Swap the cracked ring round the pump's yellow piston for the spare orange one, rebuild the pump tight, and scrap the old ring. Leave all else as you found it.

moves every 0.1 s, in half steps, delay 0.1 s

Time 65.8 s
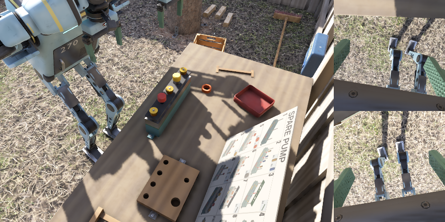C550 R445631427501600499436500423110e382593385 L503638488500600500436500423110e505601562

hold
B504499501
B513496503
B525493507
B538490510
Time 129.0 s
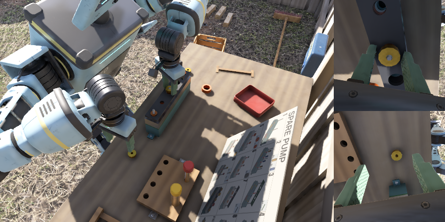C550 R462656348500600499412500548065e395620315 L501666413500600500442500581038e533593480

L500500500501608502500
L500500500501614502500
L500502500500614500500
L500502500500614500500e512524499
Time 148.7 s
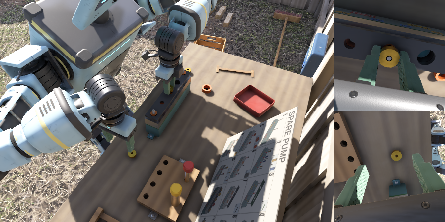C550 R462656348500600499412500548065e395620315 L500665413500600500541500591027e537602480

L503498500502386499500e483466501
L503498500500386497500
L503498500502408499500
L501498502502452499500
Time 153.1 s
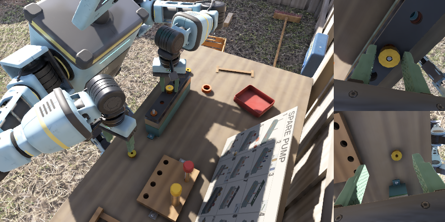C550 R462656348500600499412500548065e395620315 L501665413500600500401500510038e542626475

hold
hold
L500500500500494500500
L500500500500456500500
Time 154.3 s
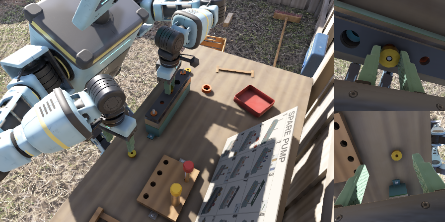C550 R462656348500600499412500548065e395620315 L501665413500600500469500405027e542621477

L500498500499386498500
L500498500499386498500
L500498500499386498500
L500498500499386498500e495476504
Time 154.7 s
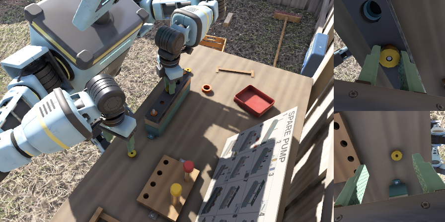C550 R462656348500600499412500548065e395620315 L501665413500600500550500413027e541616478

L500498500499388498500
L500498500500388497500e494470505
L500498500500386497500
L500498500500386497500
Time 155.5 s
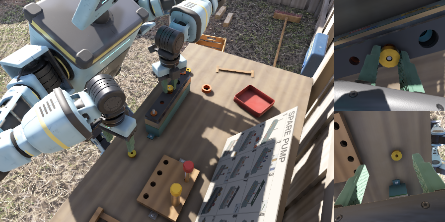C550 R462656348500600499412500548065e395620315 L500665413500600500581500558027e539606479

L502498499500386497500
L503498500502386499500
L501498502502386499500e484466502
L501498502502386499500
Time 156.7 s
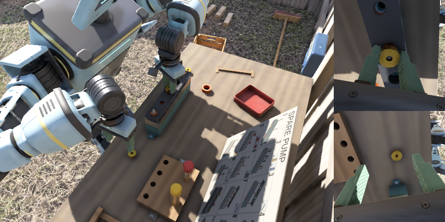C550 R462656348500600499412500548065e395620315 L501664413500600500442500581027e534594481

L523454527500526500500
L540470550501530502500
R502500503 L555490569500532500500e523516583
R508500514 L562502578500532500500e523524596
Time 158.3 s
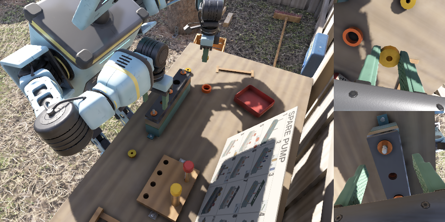C550 R488660393500600499412500548065e442611332 L539670462500600501526500597027e538617538

R548508582 L500584500497526500500e506532498
R536518563 L500564500498520501500e505524496
R524528542 L500546500500512500500
R512540519 L499532498500506500500
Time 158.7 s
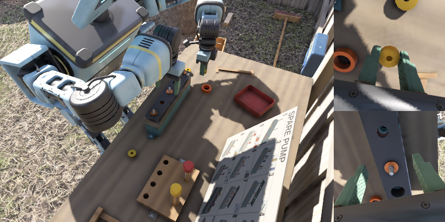C550 R498662410500600498412501548065e456609346 L540688462500600500544500590027e539623538

R505536506 L499520498
R500532500 L500512500
R500524500
R499512498
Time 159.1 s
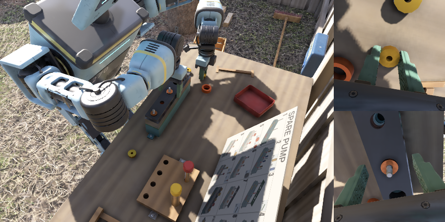C550 R500670413500600499412501548065e459614348 L539694462500600500546500589027e540625537

hold
R500500500
R500500500500500500460
R500500500500500500460
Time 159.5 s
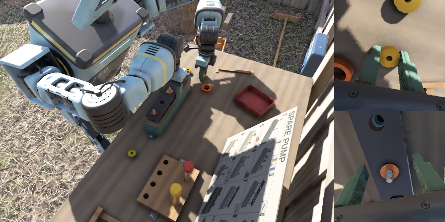C550 R500671413500600499412501548065e459615348 L539694462500600500546500589027e540625537

R500500500500500500460
R500500500500500500490
R500500500500500500490
R500500500500500500490
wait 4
R500484500 L500500500500500500515
R500466500
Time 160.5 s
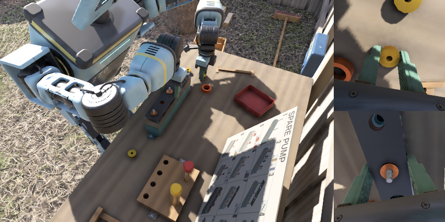C550 R500671413500600499412501548050e459615348 L539693462500600500546500589027e540625537

R500444500
R498430497 L498496501
R491436482 L498484501500504500500
R481452462 L500466500500510500500
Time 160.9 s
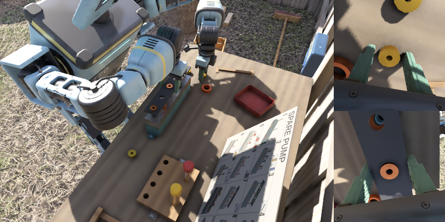C550 R500662412500600499412501547050e458610348 L540693462500600500546500589042e540625537

R462474434 L500438500502516499500
R450488412e428500429 L500414500502522499500
R445494401e416504426 L497400500500528500500
R445494401e412512431 L496398498500530500516
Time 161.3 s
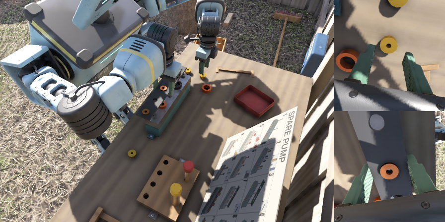C550 R493656400501600499412501548050e448609338 L540681462500600500556500583042e539621538

R446496403e409518436 L492408493500528500500e496462488
R449496403e406518446 L483422481502528499500e502458476
R454494414e414514457 L463450458502528499500e509460453
R461496429e428514469 L443478438501528502500e516466432
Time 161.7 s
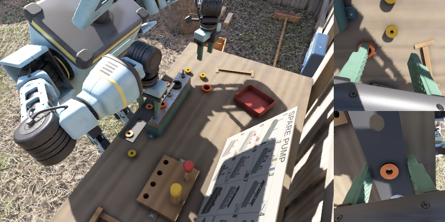C550 R481656378501600499412501547050e428612324 L538661460501600500572500569058e538613536

R474494452e450508480 L431494427501528502500e518470418
R484496472e470504490 L430498422500528500500e515472408
R493496488e486502495 L429500423500530500500e509472403
Re496500498 L429500423498530501500
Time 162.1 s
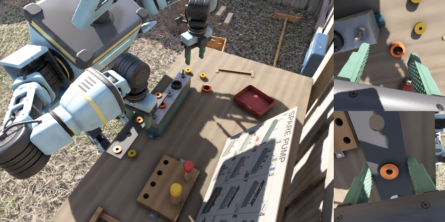C550 R475656367500600499412501548050e417615319 L524658445501600501585499552058e541606519

L434504430498528501500
L443510438500526500500
L463532458500524500500
L481552479498522501500
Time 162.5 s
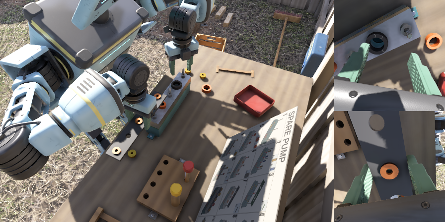C550 R475656366500600499412501548050e416615319 L510659429501600501594499533058e541602499

L494556495498516501500
L497546500498512501500
L500534500
L500522500
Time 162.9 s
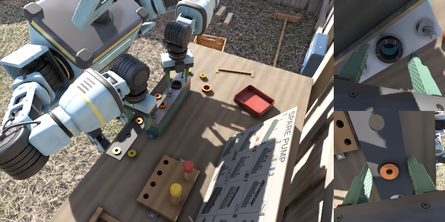C550 R475656367500600499412501548050e416615319 L508669426500600500598500521058e543608494

L501512502
hold
hold
L498498501500500500460
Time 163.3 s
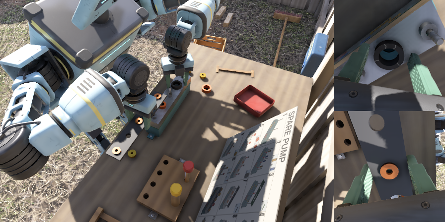C550 R475656367500600499412501548050e416615319 L508673426500600500598500520058e543610494

L498498501500500500460
L500500500500500500460
L500500500500500500490
L500500500500500500490
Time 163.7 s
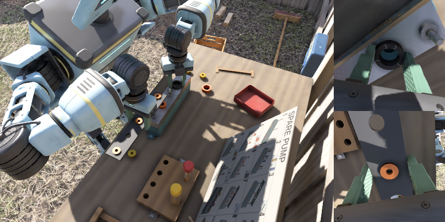C550 R475656367500600499412501548050e416615319 L508672426500600500598500520040e543610494

L500500500500500500490
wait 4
L500484500500506500500
L502468499500512500500
L514460495500520500500e492480503
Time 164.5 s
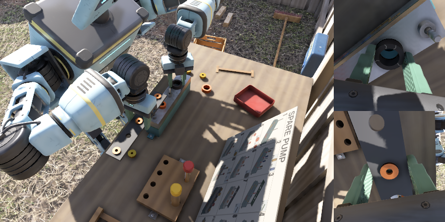C550 R475656367500600499412501548050e416615319 L508670426500600500599500517040e543609494

L530464490500528500500
L555486480500532500500
L580510469500536500500
L596526464500538500500
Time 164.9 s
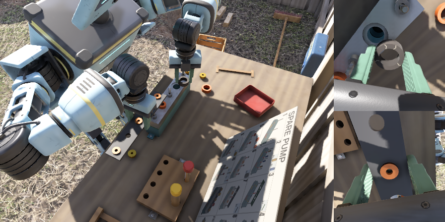C550 R475656367500600499412501548050e416615319 L517665423500600500600500496040e543608495

L598530463499538498500
L587538469499538498500e506532485
R498494501 L571550474499540498500e505530484
L545568483499538498500e506536488
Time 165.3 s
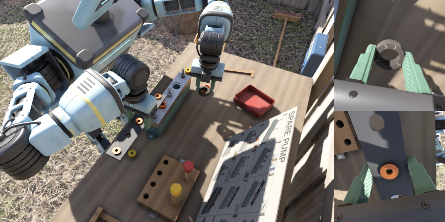C550 R475656367500600499412501548050e416615319 L536673416500600500595501469040e545616493

L521578491499534498500e507540492
L504572499500526500500e505536496
L500552500500518500500
L499536498
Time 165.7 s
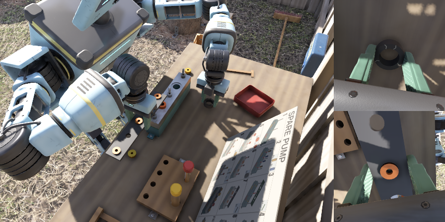C550 R475656367500600499412501548050e416615319 L541687414500600501586500448040e546623490

L498528501
L498514501497500500500
hold
L500498500500500500500
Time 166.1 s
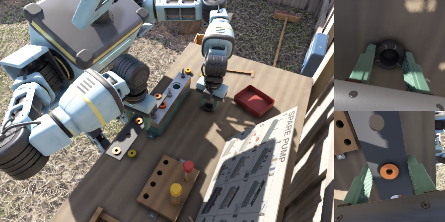C550 R475656367500600499412501548050e416615319 L541693414500600500584500446040e546626490

hold
hold
L498500501500500500515
hold
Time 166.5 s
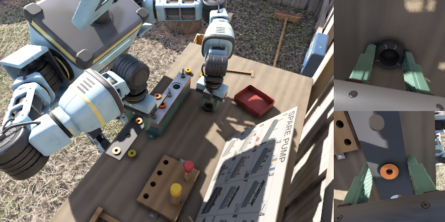C550 R475656367500600499412501548050e416615319 L541692414500600500584500446040e546626490

hold
hold
L500498500
L500488500500504500500
L501478502500510500503
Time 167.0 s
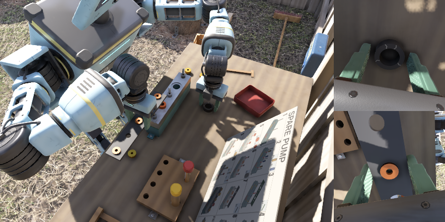C550 R475656367500600499412501548050e416615319 L541692414500600500584500446055e546626490

L500464507500518500500
L499456518500526500500
L500460536500530500500
L503472553500532500500
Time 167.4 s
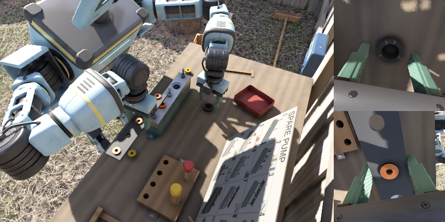C550 R475656366500600499412501548050e416615319 L541686416500600500577500436058e546623492

L504486568500534500500
L503494576500534500500
L502498574500532500500
L503500566501530502500e494502565
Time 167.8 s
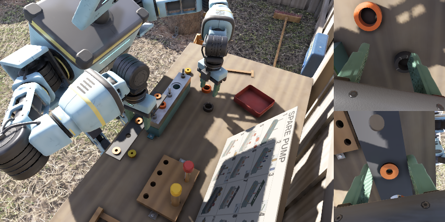C550 R475656367500600499412501548050e416615319 L541682429500600500559500419058e547623506

L502510546501526502500e496504544
L501520527500520500500e497506525
L500522513500514500500
L501516504500510500500
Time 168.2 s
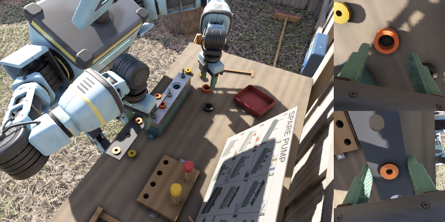C550 R475656367500600499412501548050e416615319 L541684440500600500542500409058e546624517

hold
L500502500
hold
hold
L500508503
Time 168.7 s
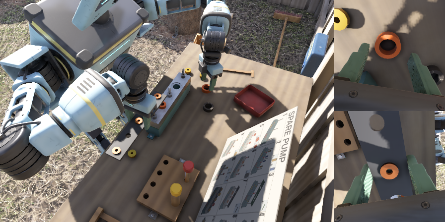C550 R475656367500600499412501548050e416615319 L542686440500600500538500407058e546625517

L498518504
L498526504
L500528503
L501522502
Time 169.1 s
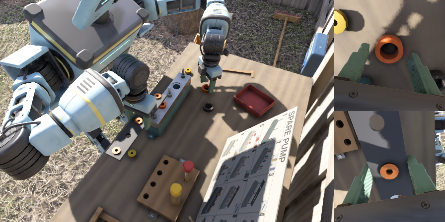C550 R475656367500600499412501548050e416615319 L541690441500600500538500408058e546626517

L501516502
L500508500502500499500
L498502501
hold
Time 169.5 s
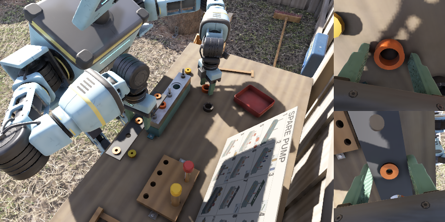C550 R475656367500600499412501548050e416615319 L541693441500600501538500408058e546628517

hold
L500498500500500500460
L500500500500500500460
L500500500500500500460
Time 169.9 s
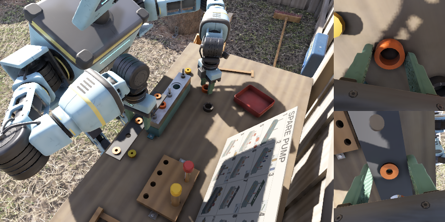C550 R475656367500600499412501548050e416615319 L541693441500600501538500408042e546628517

L500500500500500500490
L500500500500500500490
L498500501500500500490
hold
hold
L500500500
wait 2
L500484500500504500500
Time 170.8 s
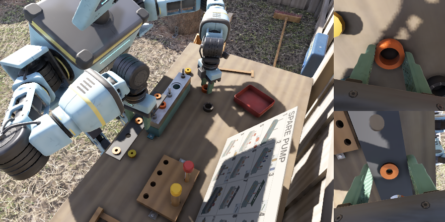C550 R475656367500600499412501548050e416615319 L541693441500600501538500408040e546628517

L500466500500512500500
L500436500499520498500
L498414501500528497500
L492402496499534496500e493454498
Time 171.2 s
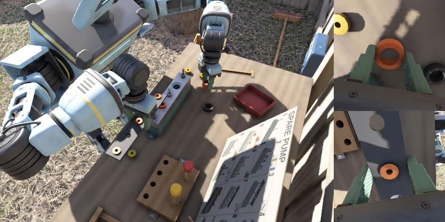C550 R475656367500600499412501548050e416615319 L541683441501600500528500404040e546625517

L478408491500536497500e493452488
L453428481500534497500e495456474
L427448470500534497500
L414458463502536496500
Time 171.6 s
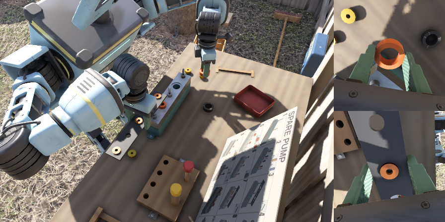C550 R475656367500600499412501548050e416615319 L534665438504600499503499400040e544616515

L410464461500536497500
L411468462500534497500
L417474468500532497500
L438496475499530498500e491482452
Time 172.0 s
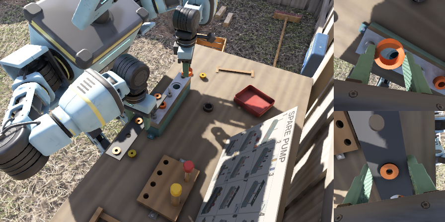C550 R475656367500600499412501548050e416615319 L515658429506600499476500403040e544609502

L459522483499528498500
L480546493499524498500
L493558498499522498500
L500548500499516498500
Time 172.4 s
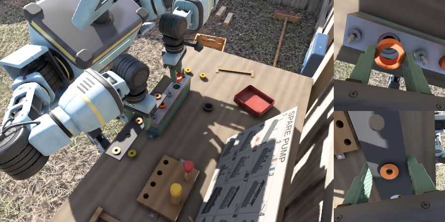C550 R475656367500600499412501548050e416615319 L508664426508600497458501409040e543609494

L501530502500510500500
L500514500500504500500
hold
hold
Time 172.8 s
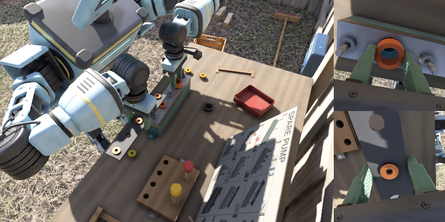C550 R475656367500600499412501548050e416615319 L508670426508600496452501412040e544613493

hold
L498504501
L498508501497500500500
L500510503
L501508502
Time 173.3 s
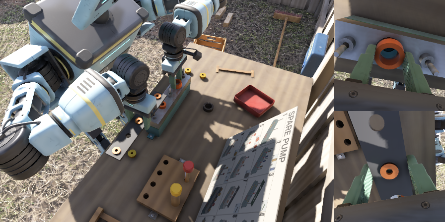C550 R475656367500600499412501548050e416615319 L508671426508600495452500412040e544614493

L498504501
L497502502
hold
L498500501501500502500
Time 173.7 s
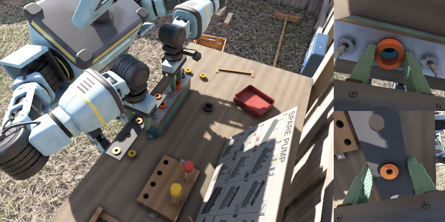C550 R475656367500600499412501548050e416615319 L507672426508600495452500412040e545615493

L498502501505500506500
L500504500506500511500
L500506500506500511500
L502504499503500508500
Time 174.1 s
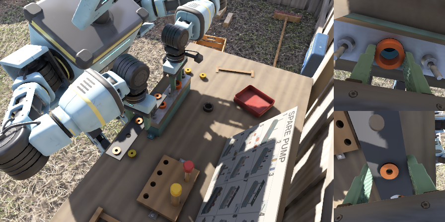C550 R475656367500600499412501548050e416615319 L507672426503600498452500412040e545616493

hold
L500502500
L500502500500500500500
hold
L500502500500500500515
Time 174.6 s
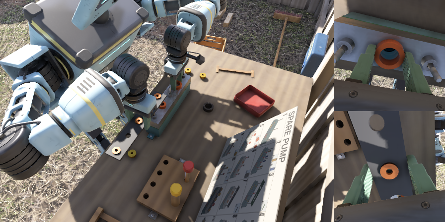C550 R475656367500600499412501548050e416615319 L508673426500600500452500412040e545617493

hold
hold
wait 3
L500498500
L498484501500496500500
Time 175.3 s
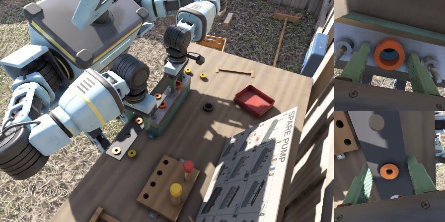C550 R475656367500600499412501548050e416615319 L508673426500600500452500412055e545617493

L498466501500488500500e495476504
L500440500500478500500e490460503
R501494502 L501422502500472500493e488454507
R507494512 L507432510500470500500e489462516
